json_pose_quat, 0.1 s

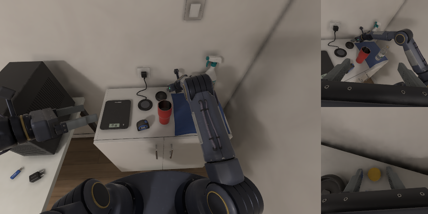R 749 -121 20, 57 23 -79, 37 -93 0, 54. L 293 210 400, 54 -75 -38, -62 -66 43, 110. Camera 46 -3 746, 60 -3 -80, -5 -100 0
{"right": {"position": [0.749, -0.121, 0.020], "rotation": [0.063, -0.929, -0.180, -0.318], "gripper": 0.054}, "left": {"position": [0.293, 0.210, 0.400], "rotation": [0.364, 0.807, -0.192, 0.423], "gripper": 0.110}}

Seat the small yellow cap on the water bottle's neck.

{"right": {"gripper": 0.014}}
